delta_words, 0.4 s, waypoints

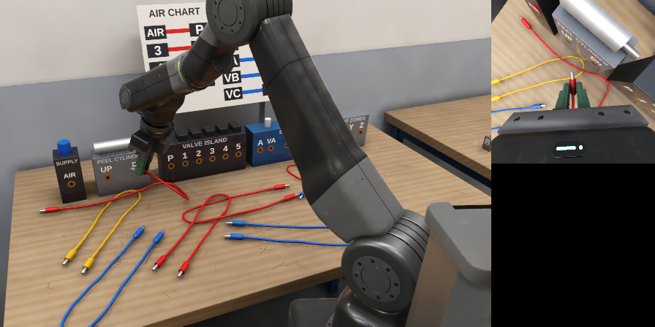R -250 537 957, -33 93 13, 38 0 93, 13. Base. Camera 642, 1 48 88, 100 -2 0

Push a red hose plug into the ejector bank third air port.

R right 108 away 42 cw 9 close 13 B500500500
